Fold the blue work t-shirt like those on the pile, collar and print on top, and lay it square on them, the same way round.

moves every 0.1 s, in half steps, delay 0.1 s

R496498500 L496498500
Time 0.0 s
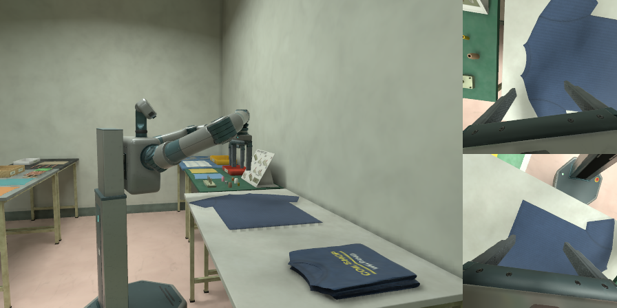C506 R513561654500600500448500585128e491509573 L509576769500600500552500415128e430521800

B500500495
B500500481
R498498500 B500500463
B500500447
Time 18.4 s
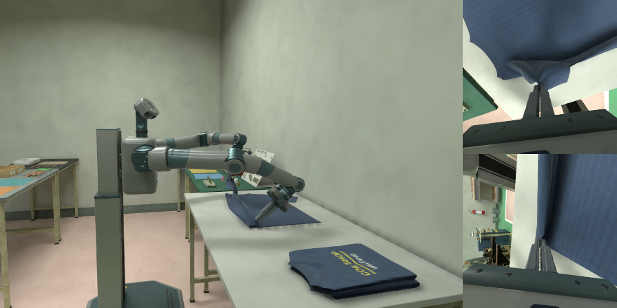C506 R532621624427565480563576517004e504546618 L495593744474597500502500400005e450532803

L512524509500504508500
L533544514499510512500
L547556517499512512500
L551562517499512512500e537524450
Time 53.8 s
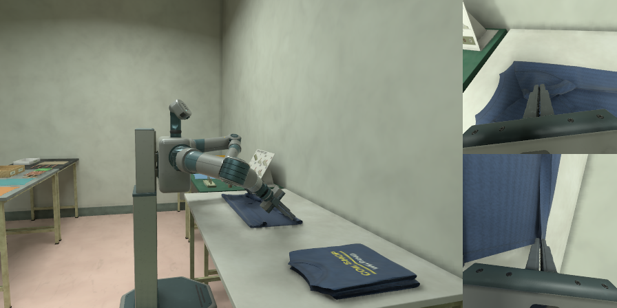C506 R580621637574565519563424516004e503548549 L531617753557572540558500418004e503538804

R492506502503500490500e484544491 L478526495502492496500e518530473
R494504500e484540491 L484518497
hold
hold
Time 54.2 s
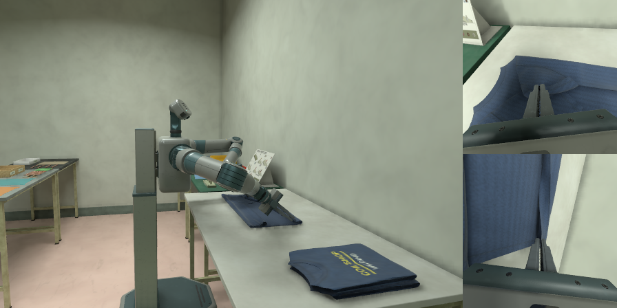C506 R579622637576562520560422516004e501553548 L529621752556571542560500420004e505541801

hold
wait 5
R500496502
hold
hold
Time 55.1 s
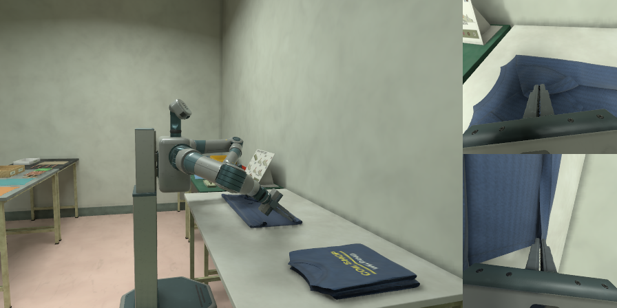C506 R579622637576562520560421516004e501554547 L529621752556571543560500420004e506542800

hold
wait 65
L494500500
R496498500 L490500499
L486502499
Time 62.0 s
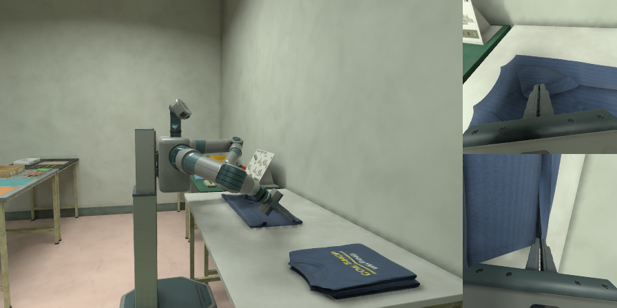C506 R579622637576562520560421516004e501554547 L529621752556571543560500420004e506542800

R496498500500500502500 L482502497
L480504497
R496496502 L480504497
L482504497e505502486
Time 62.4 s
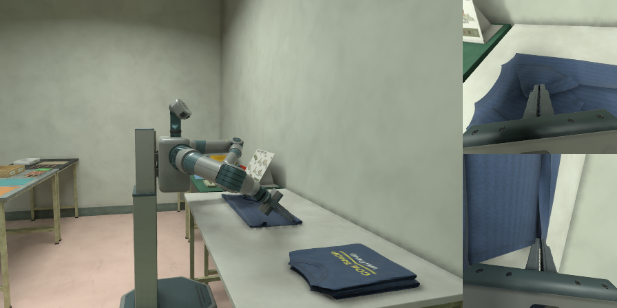C506 R579622637575562520561422516004e501553547 L526622751556571542560500420004e506543799

R496496502498500500500 L484502497e507488484
hold
hold
R498498502500500500500
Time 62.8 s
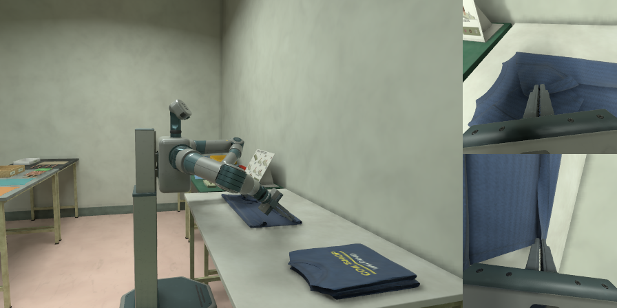C506 R579622637575563520561422516004e501554547 L524622751556571543560500420004e507542797

hold
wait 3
R498498500500500502510 L498500502500500500510
R498496500500500502507 L496500502500500500507
hold
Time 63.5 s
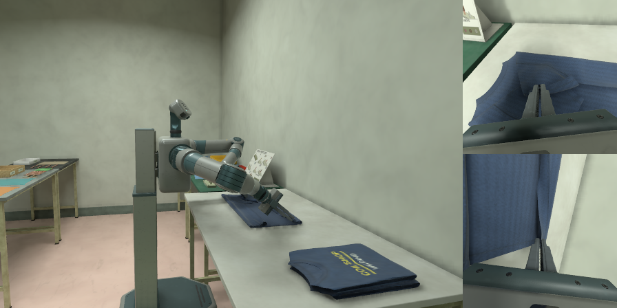C506 R579622637575563520561423516013e501554547 L524622751556571543560500420013e507542797

R498496502498500502506 L496500500500500500506
L496500500
R500496502498500504505 L496500500500500500505
hold
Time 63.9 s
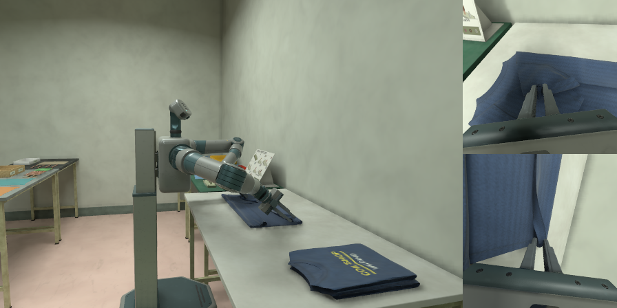C506 R579622637574564520562423517017e501553547 L524622751556571543560500420017e507542797

R498496502500500504500
R492498500500500506500 L494494500498500504500
R488498499498500508500 L490486497494500508500
R484498497497500512500 L488478495489500511500
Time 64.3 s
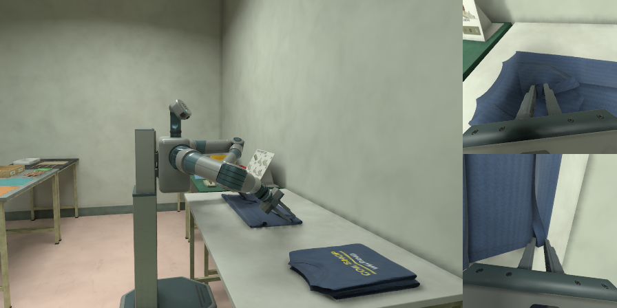C506 R578622637572566519564425517022e501553547 L524622751556572542560500420022e507542798

R478498497495500514500 L486474495487500515500
R476498495495500518500 L488470495485500519500
R472498494495500520500 L490472495483500521500
R472498494495500520500 L494474498483500523500
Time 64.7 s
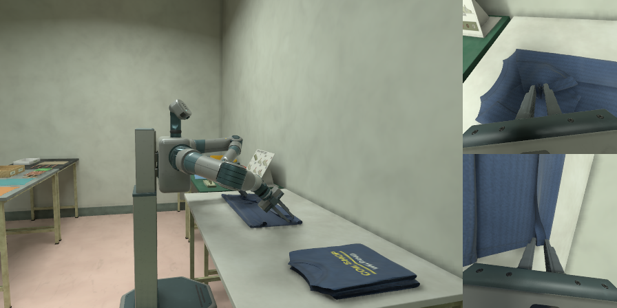C506 R576622636567572518570431518022e501551547 L522618750549579537560500420022e503537804

R470498494495500522500 L496476500483502525500
R468498492493500522500 L500478502481502525500e459472556
R468496492493500524500 L502478504481502525497
R466496494493500524500 L504480504481502525500
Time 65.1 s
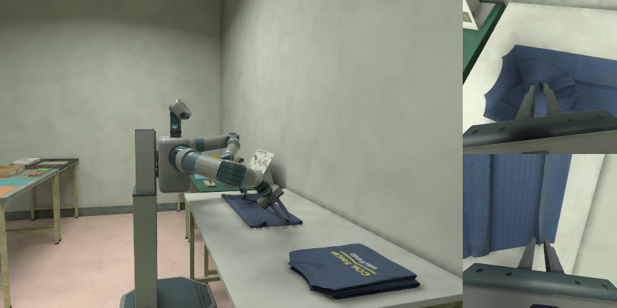C506 R572622635559579516576439520022e501549547 L522615750540587530560501420022e499533810

R466494494493500524503 L506482506480502527500
R466492494493500524500 L510482507479502525500
R468490492495500524500 L514484509479502525500
R470490492495500522500 L515486511481502525500
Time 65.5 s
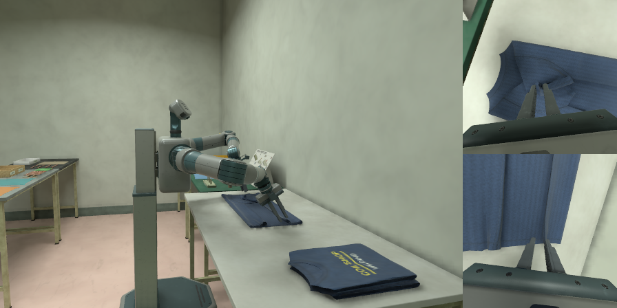C506 R566622633547587512584451522025e502547548 L523612750525595519559501419019e491531820

R470490494495500522500e510480507 L517490511483502523497
R472490494495500520500e512480509 L517492513485502521500
R474490497495500518500 L517494513485502519500
R476490497495500516500 L517496513487502517500
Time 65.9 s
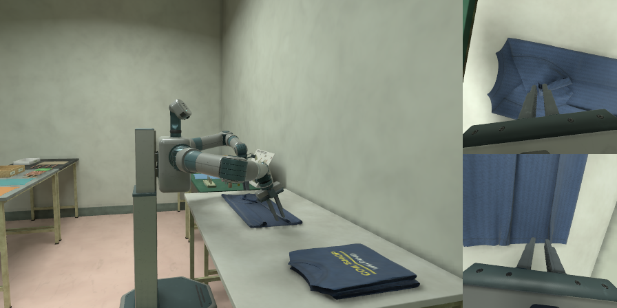C506 R562620632537592510589462524025e503544549 L526611752513599510558501418016e488532825

R480490497495500514500 L515496511487502515500
R486492497 L510496509
hold
hold
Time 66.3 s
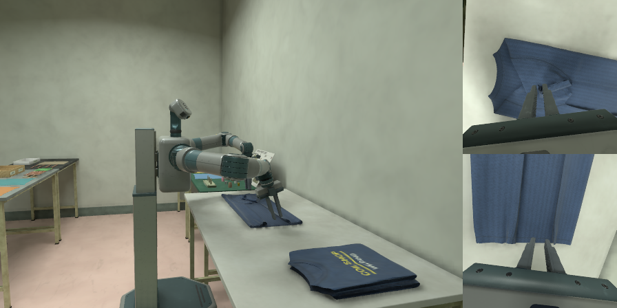C506 R559619632531595508592468524025e504543549 L529610753505600504557500418016e486533826

hold
hold
L504506504
L512514507500500502497
L518520509498502504500
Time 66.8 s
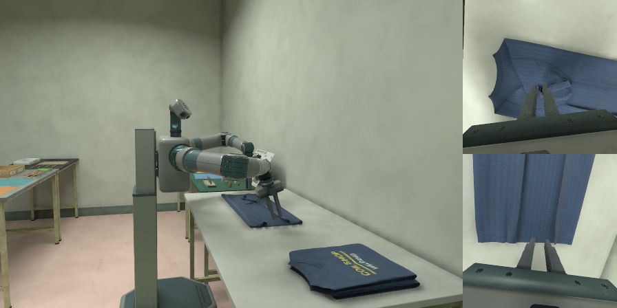C506 R559619631530595508592469524025e504543549 L529611754504600503557500418016e486534826

L520524509
L520524509498502504500
L518526509498502502496
L516526509498504504500
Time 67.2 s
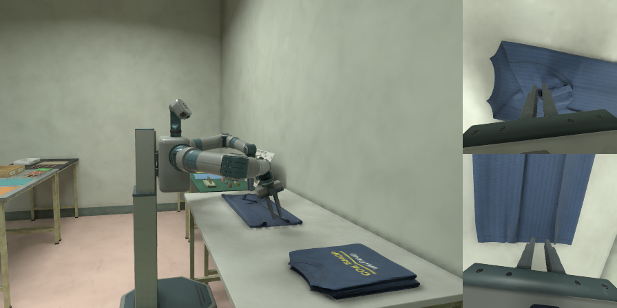C506 R559619631530595508592469524025e504543549 L532614755502600502556500417013e487536826

L512528507496504504500
L506530504
L502532502
L498534502
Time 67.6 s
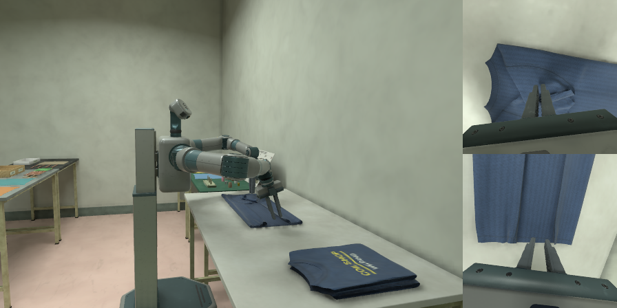C506 R559619631530595508592469524025e504543549 L535619756500600500555500416007e488539826

L498534500e504518496
L496530498e504510496
L494524498e504508496
L490514495e502508498
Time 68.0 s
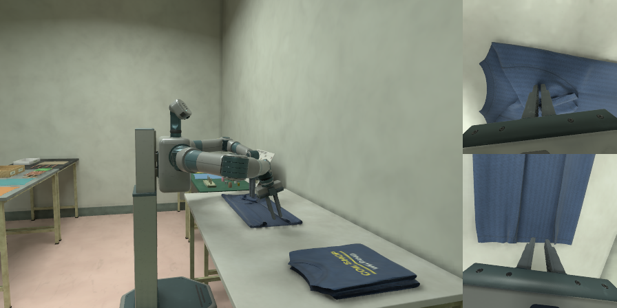C506 R559619631530595508592469524025e504543549 L535625756500600500555500416007e488542825

L486506493
L479502489
L471498484
L461498480
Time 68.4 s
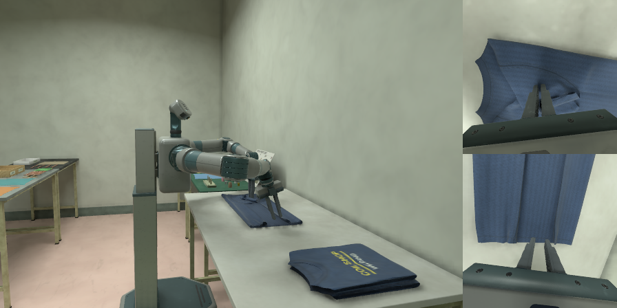C506 R559619631530595508592469524025e504544549 L533626755500600500555500416007e488543825

L453498475
L451498473
L450500471
L451500473
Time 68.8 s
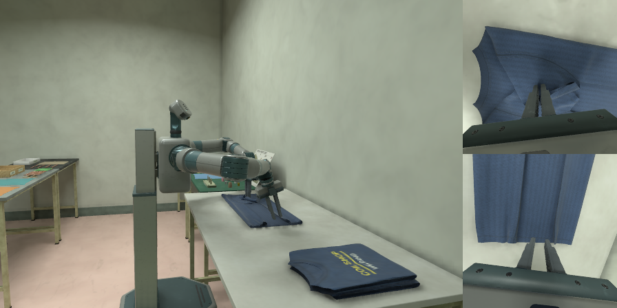C506 R559619631530595508592469524025e504544549 L527626751500600500555500416007e488543825

L453500475
L457498476
L457498476
L457498476
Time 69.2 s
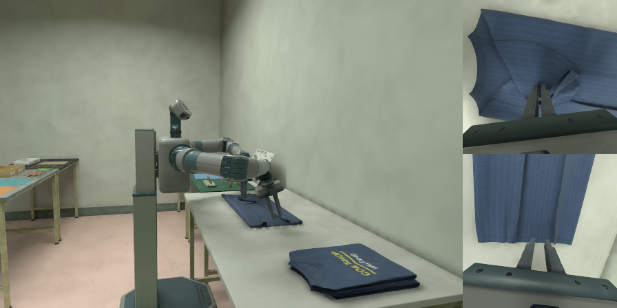C506 R559619631530595508592469524025e504544549 L519626746500600500555500416007e489544824

L457498478e509496490
L459498478
L461498478
L463498478
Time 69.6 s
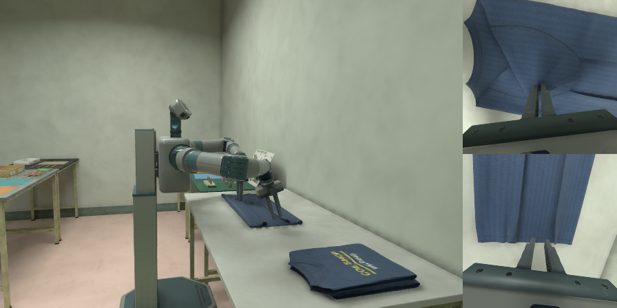C506 R559619631530595508592469524025e504543549 L513626743500600500555500416007e491543823

L463496478500502500500
L465492480
L465486480
L471482482500502500500
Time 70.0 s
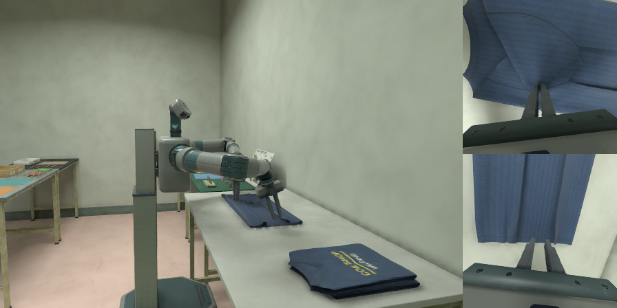C506 R559619631530595508592469524025e504543549 L507625739500600500554500416007e492543821

L475478483500504500503
L481476485500504500500
L485472487500506500500
L487468489
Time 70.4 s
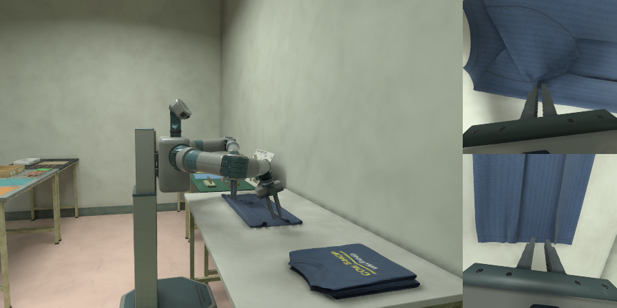C506 R559619631530595508592469524025e504543549 L504623736501600500553500415010e494541819

L489464489500504500504
L491462489500504500500
L493462490500506500500
L494462492
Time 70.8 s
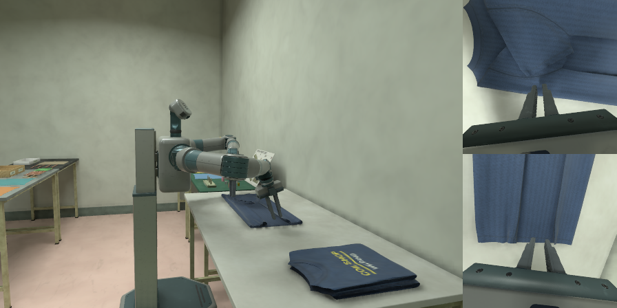C506 R559619631530595508592469524025e504543549 L502617734501600500551500414014e494538818

L496464492
L498474496
L498486498500502502503
hold
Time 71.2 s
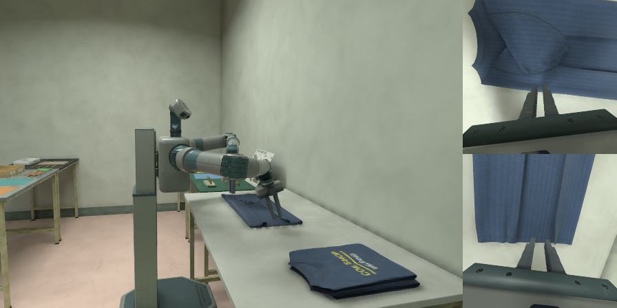C506 R559619631530595508592469524025e504543549 L502612733501600500549500413014e495534816

hold
hold
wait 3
R498498504
R500498508500498500500 B500500497
